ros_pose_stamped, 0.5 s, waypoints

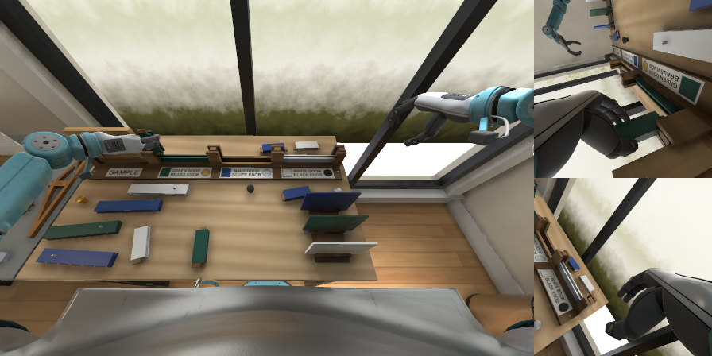R 483 -344 261, 19 7 -98, 91 37 21, 48, tips 15 15 124, 23 78 125, 6 79 126. L 574 401 147, 85 -1 -53, 0 100 -2, 33, tips 15 -23 124, 24 -71 126, 6 -70 125. Base. Head 0 56. Camera 132 0 571, 56 0 -83, 0 -100 0
right_pose: {position: {x: 0.4834, y: -0.3443, z: 0.2611}, orientation: {x: 0.556, y: 0.824, z: 0.084, w: 0.061}}
right_gripper: {position: 0.0483}
right_thumb: {thumb_x: 0.0148, thumb_y: 0.0151, thumb_z: 0.1245}
right_index: {index_x: 0.0235, index_y: 0.0783, index_z: 0.1254}
right_middle: {middle_x: 0.0060, middle_y: 0.0785, middle_z: 0.1257}
left_pose: {position: {x: 0.5742, y: 0.4011, z: 0.1466}, orientation: {x: -0.006, y: 0.875, z: -0.009, w: 0.484}}
left_gripper: {position: 0.0325}
left_thumb: {thumb_x: 0.0148, thumb_y: -0.0230, thumb_z: 0.1243}
left_index: {index_x: 0.0236, index_y: -0.0712, index_z: 0.1256}
left_middle: {middle_x: 0.0061, middle_y: -0.0699, middle_z: 0.1250}
base: {forward: 0.0000, left: 0.0000, turn_left: 0.000}
head: {pan: 0.000, tilt: 0.978}

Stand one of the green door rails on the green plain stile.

right_pose: {position: {x: 0.4834, y: -0.3440, z: 0.2608}, orientation: {x: 0.556, y: 0.824, z: 0.084, w: 0.061}}
right_thumb: {thumb_x: 0.0152, thumb_y: 0.0145, thumb_z: 0.1245}
right_index: {index_x: 0.0235, index_y: 0.0781, index_z: 0.1254}
right_middle: {middle_x: 0.0059, middle_y: 0.0789, middle_z: 0.1257}
left_pose: {position: {x: 0.5747, y: 0.4034, z: 0.1246}, orientation: {x: -0.007, y: 0.879, z: -0.006, w: 0.478}}
left_gripper: {position: 0.0170}
left_thumb: {thumb_x: 0.0159, thumb_y: -0.0345, thumb_z: 0.1222}
left_index: {index_x: 0.0229, index_y: -0.0636, index_z: 0.1238}
left_middle: {middle_x: 0.0058, middle_y: -0.0658, middle_z: 0.1239}
base: {forward: 0.0001, left: 0.0000, turn_left: 0.000}
